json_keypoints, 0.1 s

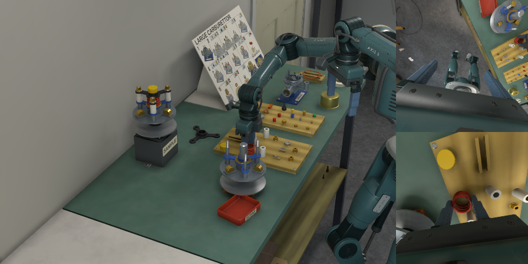R 461 -280 43, 0 0 -100, -73 -69 0, 43. L 340 93 393, 0 0 -100, 0 -100 0, 110. Base. Camera 1136 1393 1198, -24 -82 -52, -96 29 -2
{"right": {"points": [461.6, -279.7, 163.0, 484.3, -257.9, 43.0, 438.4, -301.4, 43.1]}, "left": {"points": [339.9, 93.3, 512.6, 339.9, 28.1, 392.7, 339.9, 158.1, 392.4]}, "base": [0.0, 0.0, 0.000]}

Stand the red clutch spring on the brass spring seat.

{"right": {"points": [464.4, -274.9, 183.0, 485.1, -255.1, 63.0, 443.4, -294.4, 63.1]}, "left": {"points": [339.8, 93.4, 512.6, 339.9, 28.1, 392.8, 339.9, 158.1, 392.5]}, "base": [0.2, 0.1, 0.000]}
